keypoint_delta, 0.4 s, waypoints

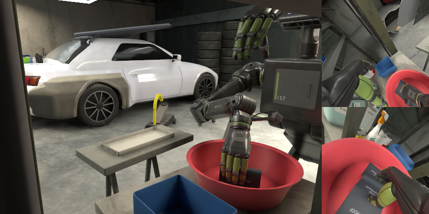R 237 368 648, 0 100 1, -38 1 -93, 41, tips 15 19 125, 21 75 126, 4 75 126, -13 75 122, -27 77 109. L 223 11 596, 0 100 0, 80 0 60, 96, tips 15 12 123, 21 -106 124, 4 -106 125, -13 -107 122, -28 -104 102. Camera 398, 0 23 97, 100 0 0

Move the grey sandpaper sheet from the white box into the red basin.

R500456500521501552479501449t500468498i500529499m500531500r500531500l499527493 L500500500500500500500500500
